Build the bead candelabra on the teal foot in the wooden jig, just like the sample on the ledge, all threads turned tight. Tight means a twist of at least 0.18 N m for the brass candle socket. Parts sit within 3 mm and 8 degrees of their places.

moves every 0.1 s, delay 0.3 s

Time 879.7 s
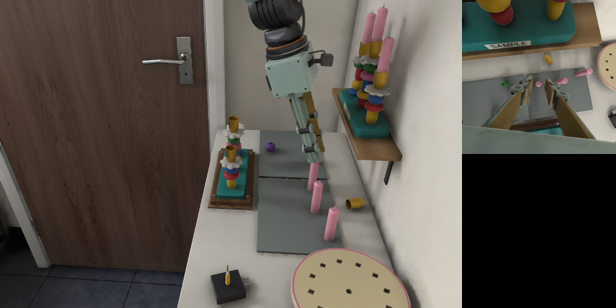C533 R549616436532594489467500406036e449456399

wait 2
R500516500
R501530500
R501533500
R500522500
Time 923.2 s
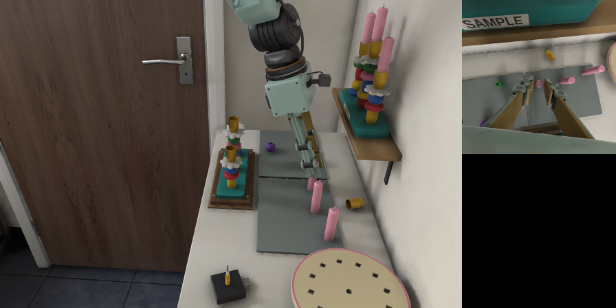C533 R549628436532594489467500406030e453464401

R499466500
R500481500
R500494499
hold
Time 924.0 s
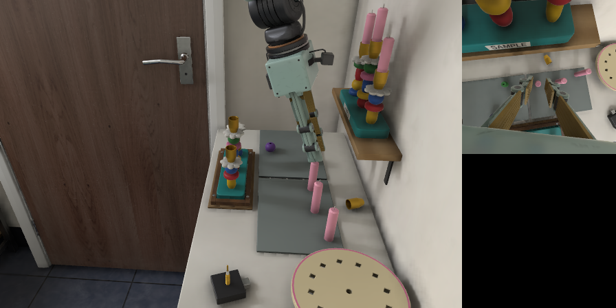C533 R549616436532594489467500406036e449456399

hold
R500516500
R501530500
R501533500
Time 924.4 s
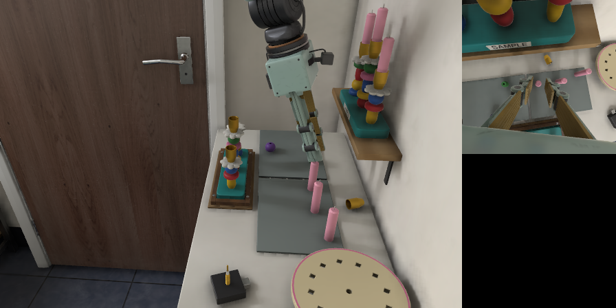C533 R549616436532594489467500406036e449456399

R500522500
R500510500
hold
hold
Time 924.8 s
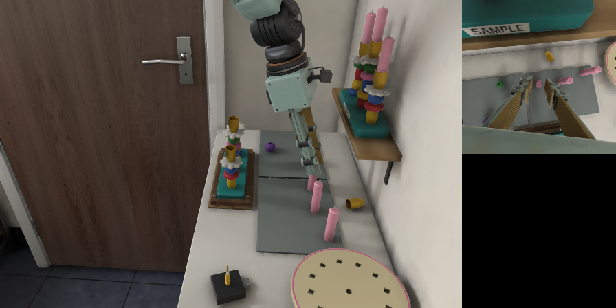C533 R549627436532594488467500406036e452463401

R499499500500500500478
hold
hold
hold
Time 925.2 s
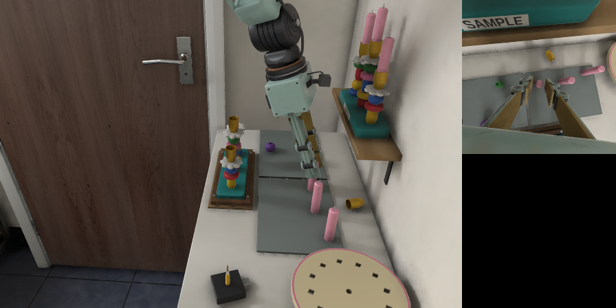C533 R549628436532594489467500406036e453464401

hold
hold
hold
R500500500500500500493
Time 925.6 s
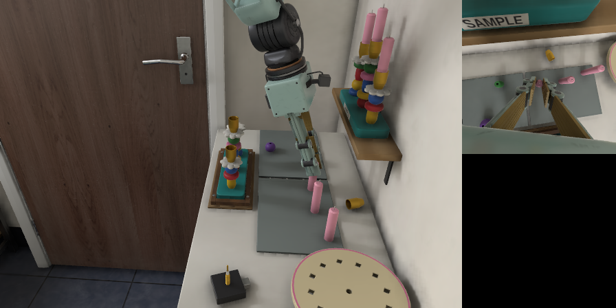C533 R549628436532594488467500406018e453464401

R500500500500500500504
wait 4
R500491500
R500484500
R500490500
R501504500
R501512500
R500510500
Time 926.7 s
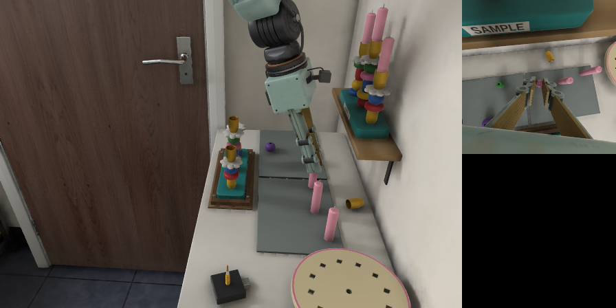C533 R549624436532594489467500406018e451461401

R500506500
hold
hold
hold
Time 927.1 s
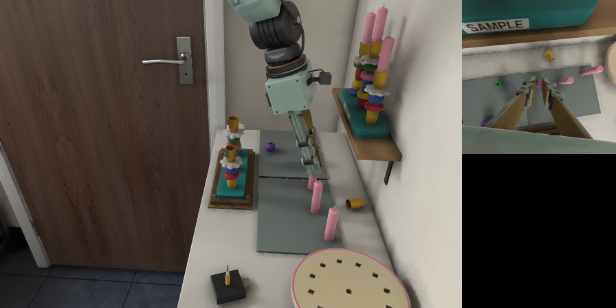C533 R549628436532594488467500406018e453464401

R500500500500500500511
R500500500
hold
hold
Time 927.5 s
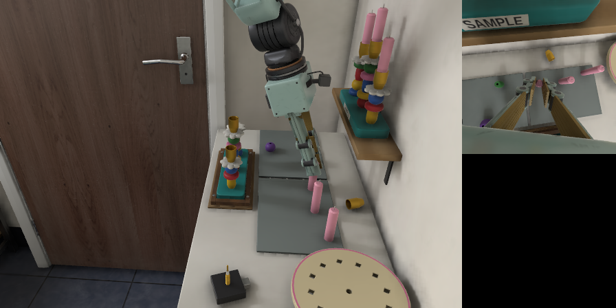C533 R549628436532594488467500406018e453464401

hold
hold
hold
hold
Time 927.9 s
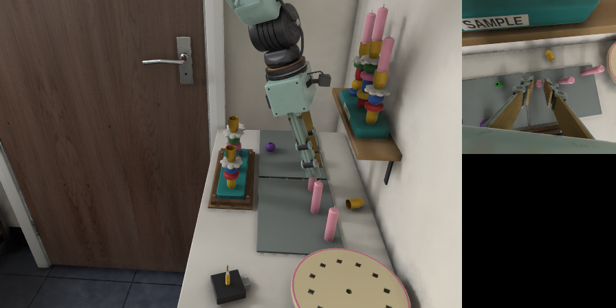C533 R549628436532594488467500406030e453464401

hold
hold
hold
R500483500
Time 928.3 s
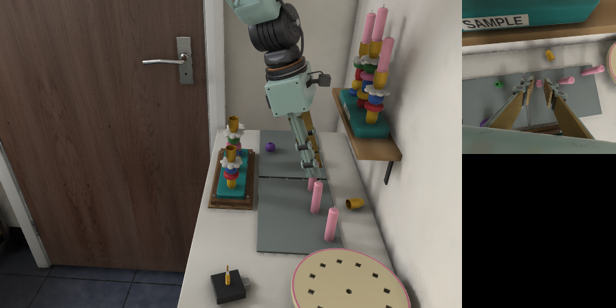C533 R549628436532594488467500406030e453464401

R500468500500500500506
R499467500
R500481500
R500493500
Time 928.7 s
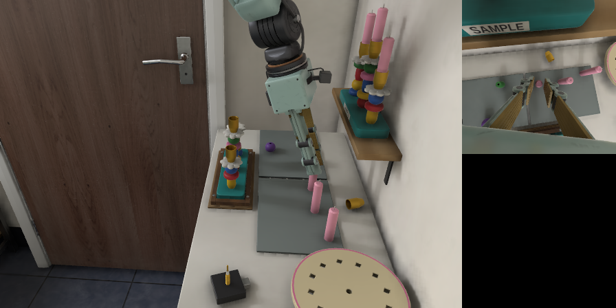C533 R549621436533594489467500406030e450460400

hold
hold
hold
hold
